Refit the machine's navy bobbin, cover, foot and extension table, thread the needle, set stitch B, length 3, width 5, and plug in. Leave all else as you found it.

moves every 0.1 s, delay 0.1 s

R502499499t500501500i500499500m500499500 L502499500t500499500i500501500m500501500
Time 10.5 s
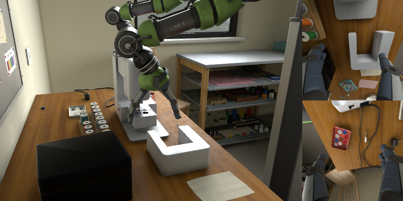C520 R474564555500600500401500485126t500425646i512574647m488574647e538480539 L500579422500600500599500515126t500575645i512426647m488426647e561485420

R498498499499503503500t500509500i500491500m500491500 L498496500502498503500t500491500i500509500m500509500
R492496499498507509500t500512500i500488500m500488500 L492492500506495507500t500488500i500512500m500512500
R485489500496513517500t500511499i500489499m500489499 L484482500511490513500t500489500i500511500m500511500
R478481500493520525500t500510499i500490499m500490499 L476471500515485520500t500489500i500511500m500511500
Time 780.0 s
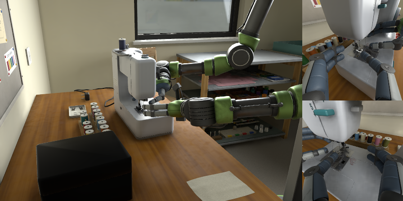C520 R491585480437527428424493564072t500455646i512544647m488544647e594548512 L498586455418521553556517581039t500528645i512472647m488472647e617550399

hold
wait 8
L501499499501500500500
hold
hold
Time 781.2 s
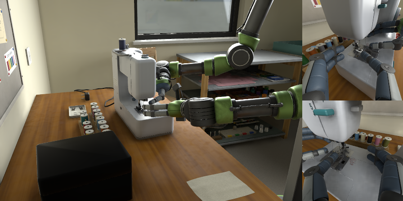C520 R490585480437527428424493564072t500455646i512544647m488544647e594548512 L498586455418521553556517581039t500528646i512472647m488472647e617550399

hold
hold
hold
L501500500
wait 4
L501499500499500500500
hold
hold
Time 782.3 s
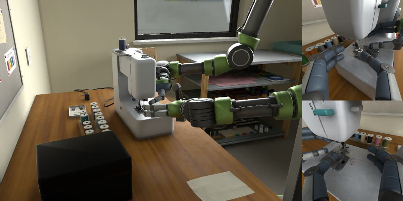C520 R490585480437527428424493564072t500455646i512544647m488544647e594548512 L498586455418521553556516581039t500528646i512472647m488472647e617550399

hold
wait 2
R501499500499500501500
hold
hold
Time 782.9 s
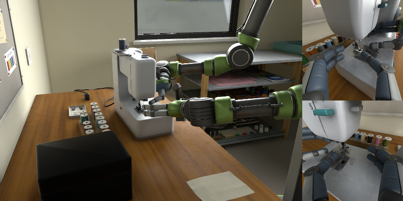C520 R490585480437527427424493564072t500455646i512544647m488544647e594548512 L498586455418521553556517581039t500528646i512472647m488472647e617550399

hold
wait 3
R501500499501500500500
R501500499501500499500
hold
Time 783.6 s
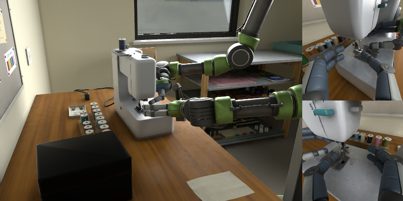C520 R490585481437526427424493564072t500455646i512544647m488544647e594548512 L498586455418521553556517581039t500528646i512472647m488472647e617550399

R501499500
hold
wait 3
R501499499501501501500 L501499499501500501500
hold
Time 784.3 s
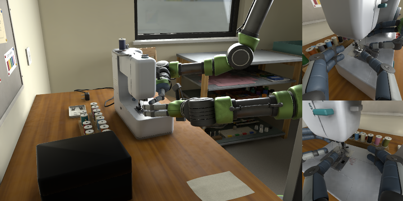C520 R490585481437527428424493564072t500455646i512544647m488544647e594548512 L498586455418521553556517581039t500528646i512472647m488472647e617550399

hold
R501499500500500500500
hold
L500499500
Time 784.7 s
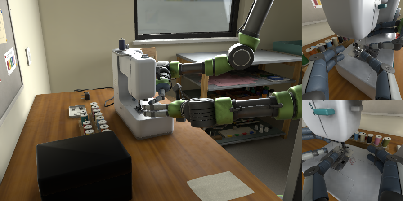C520 R491585480436528428424492565072t500455646i512544647m488544647e594548512 L498586455418520553556517581039t500528646i512472647m488472647e617550399

hold
hold
hold
L501499500499500499500
R501499499
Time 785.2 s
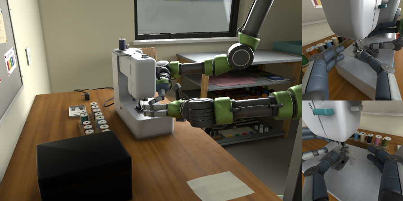C520 R490585481436528428424493565072t500455646i512544647m488544647e594548512 L498586455418520553556517581039t500528646i512472647m488472647e617550399

hold
hold
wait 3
R501499500499499500500 L502499499
hold
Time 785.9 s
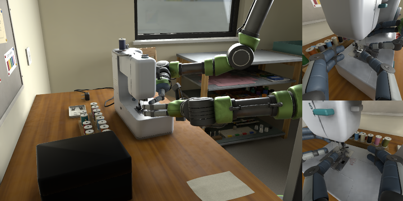C520 R490585480436528428424493565072t500455646i512544647m488544647e594548512 L498586455418521553556517581039t500528646i512472647m488472647e617550399

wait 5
L501500500
hold
hold
hold
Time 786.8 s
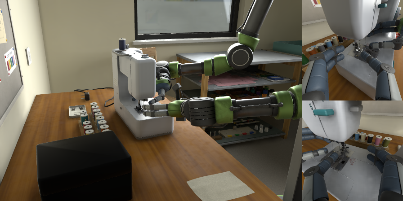C520 R490585480437527427423493564072t500455646i512544647m488544647e594548512 L498586455418521553556517581039t500528646i512472647m488472647e617550399

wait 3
L496498502
L492498505
L488497507500499501500
L488498507
L490498507
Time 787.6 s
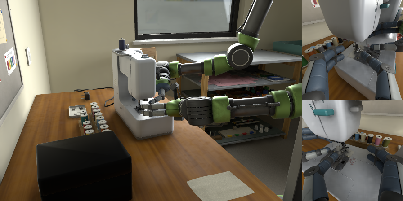C520 R490585480437527427423493564072t500455646i512544647m488544647e594548512 L497586456418521553556517581039t500528646i512472647m488472647e615549400

L493499506
L496499505
L498499505
L498499505
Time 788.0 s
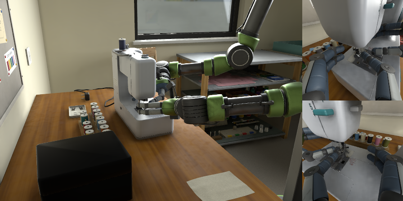C520 R490585481437527427423493564072t500455646i512544647m488544647e594548512 L493586458417521552555517581039t500528646i512472647m488472647e612549401

L498499505
hold
hold
hold
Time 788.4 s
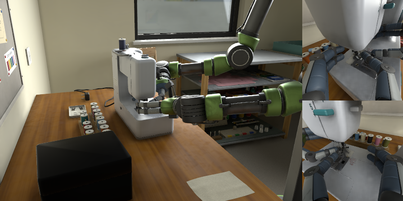C520 R490585481437527427423493564072t500455646i512544647m488544647e594548512 L492586460417521552555517581039t500528646i512472647m488472647e611548401

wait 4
L502499498
L503499496
L505499494
L506499493
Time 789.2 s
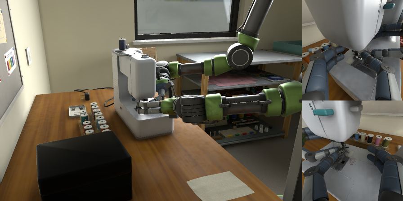C520 R490585481437527427423493564072t500455646i512544647m488544647e594548512 L493586459417521552555517581039t500528646i512472647m488472647e611548401

L508499493
L510499493
L512500493
L513500493
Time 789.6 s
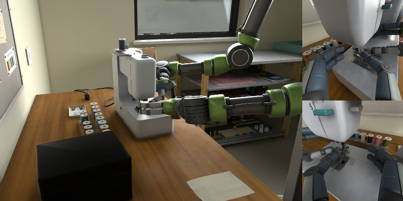C520 R490585480437527427423493564072t500455646i512544647m488544647e594548512 L495585457417521552555517581039t500528646i512472647m488472647e613549400

L510499495
hold
L503499498
L502500499
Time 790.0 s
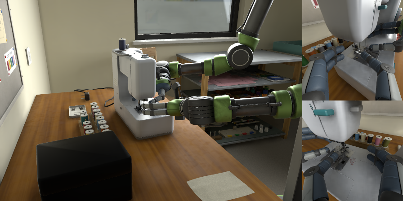C520 R490585480437527427423493564072t500455646i512544647m488544647e594548512 L497585456417521552555517581039t500528646i512472647m488472647e617550400

hold
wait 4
R501499499501500501500 L501499500501500500500
hold
hold
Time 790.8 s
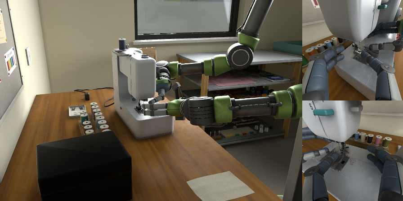C520 R490585480437527427423493564072t500455646i512544647m488544647e594548512 L498586456417520552555517582039t500528646i512472647m488472647e617550400

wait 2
R501500500499501499500
L501499499499500500500
hold
R501499500
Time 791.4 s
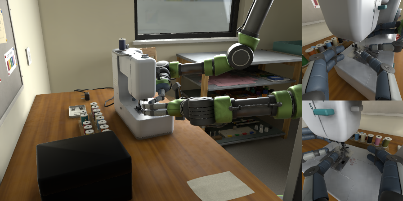C520 R490585480437527428424493564072t500455646i512544647m488544647e594548512 L498586456417520552555517582039t500528646i512472647m488472647e617550400

hold
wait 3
R501499500500499501500
hold
hold
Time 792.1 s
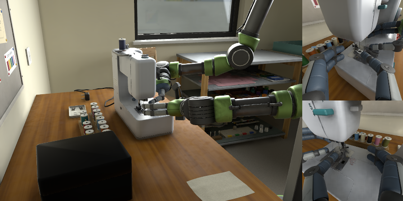C520 R490585481437527427424493564072t500455646i512544647m488544647e594548512 L498585455417521552555517581039t500528646i512472647m488472647e617550400

hold
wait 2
R505499502499501499500t500501500i500500499m500499500 L502500503501498500500t500499500i500501500m500501500
R508499504498501499500t500505500i500497500m500496500 L503500505502496500500
R512499507497502499500i500495500m500495500 L505501508503495500500t500496499i500503499m500503499
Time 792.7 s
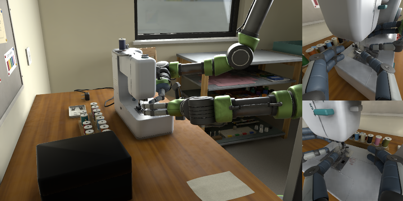C520 R491585481437526427424494564071t500455646i512543647m488543647e594548512 L498586456417521551555517582039t500528646i512472647m488472647e617550400

R513498508497502499500t500508500i500491500m500492500 L506500508503495499500t500498500i500503500m500503500
R513498508497503499500t500502500i500498500m500498500 L506500509503494499500t500497499i500503499m500503499
R512498508497503499500t500506499i500496499m500496499 L506501509503494499500t500499500i500502500m500502500
R513499508497503499500t500505500i500495500m500495500 L505501509503494500500t500498500m500502500
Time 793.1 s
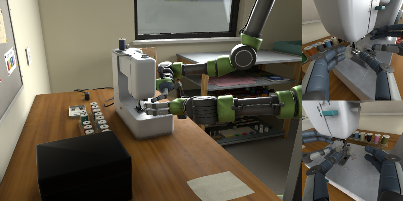C520 R494585483435525428425497566059t500462646i512537647m488537647e597549512 L499586458414520547550514586033t500525645i512475646m488475646e620550400

R512498508496502500500t500509500i500491500m500491500 L505501509503494500500i500502501
R512499509497502500500t500504500i500496500m500496500 L505501509503494500500t500498500i500501500
R512500511497501501500t500504499i500497499m500497499 L506501509502494499500i500503500m500502500
R511500512498501501500t500503500i500497500m500497500 L506501509502494499500t500498500
